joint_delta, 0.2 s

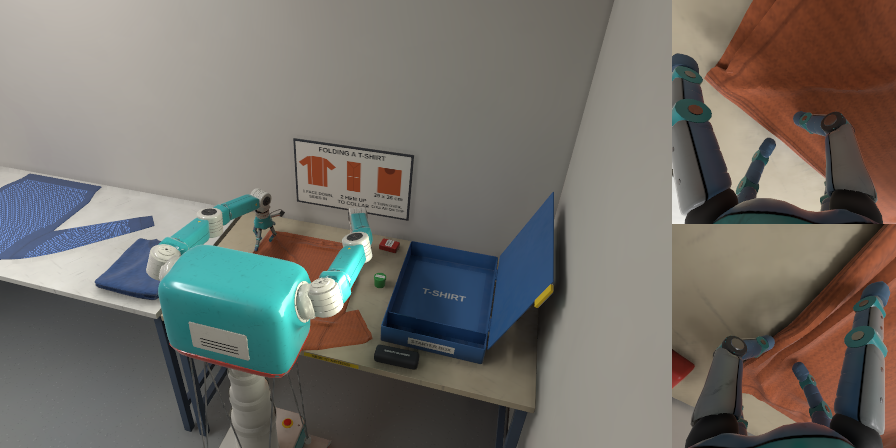R joints 84 23 -87 29 99 -76 -68, 640 -217 23, 3 -1 -100, 0 100 -1, 33, tips 0 -23 123, 93 0 111, 0 23 123, -91 0 113. L joints 81 21 -72 28 -95 81 -69, 641 207 26, 3 0 -100, -1 -100 0, 33, tips 0 23 123, 96 0 108, 0 -23 123, -91 0 113. Torso joints 401. Base. Camera -1082 -687 1456, 78 25 -58, 31 -95 -1

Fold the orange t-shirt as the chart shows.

R494520497547493513526501t500501500i503500497m500500500r496500496 L489514497536496492521499t500500499i500500500m500500500r496500496 B500500500
